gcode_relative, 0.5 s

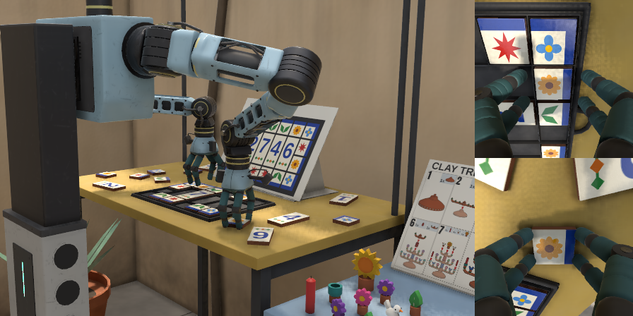R 301 -206 14, 0 0 -100, -90 -43 0, 45, tips 19 -30 131, 19 31 131, -19 31 131, -19 -31 131. L 466 128 38, 0 0 -100, 100 1 0, 60, tips 19 38 131, 19 -38 131, -19 -38 131, -19 39 131. Base. Camera -663 -1268 442, 66 73 -19, 74 -67 1

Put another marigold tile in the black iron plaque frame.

T1 G91 G1 X6.2 Y10.5 Z36.2 A-0.3 B-0.2 C6.6 S30.2
T2 G91 G1 X7.8 Y94.7 Z12.1 A-0.1 B-0.2 C-3.5 S61.7
